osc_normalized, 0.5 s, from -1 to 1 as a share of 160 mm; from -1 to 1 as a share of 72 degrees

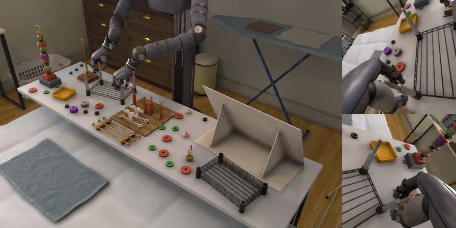R 551 -122 99, 0 0 -100, 74 -67 0, 21, tips 14 29 124, 24 65 125, 6 65 125, -10 42 59, -22 41 53. L 622 131 101, 0 0 -100, -72 70 0, 20, tips 15 -30 124, 24 -64 125, 6 -66 126, -10 -40 58, -22 -42 53. Base. Camera 1665 1277 982, -65 -51 -57, -62 79 0

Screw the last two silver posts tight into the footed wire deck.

[-0.005, -0.003, -0.001, -0.003, 0.002, 0.547, 0.54, 0.000, 0.000, 0.000, 0.000, 0.000, 0.000, 0.000, 0.000, 0.000, 0.000, -0.002, 0.028, -0.001, -0.003, 0.014, 0.005, -0.007, 0.001, -0.001, 0.003, 0.628, 0.54, 0.000, 0.006, 0.000, 0.000, 0.000, 0.000, 0.000, 0.000, 0.000, 0.000, -0.001, 0.018, 0.005, 0.012, 0.025, 0.000, 0.000, 0.000]
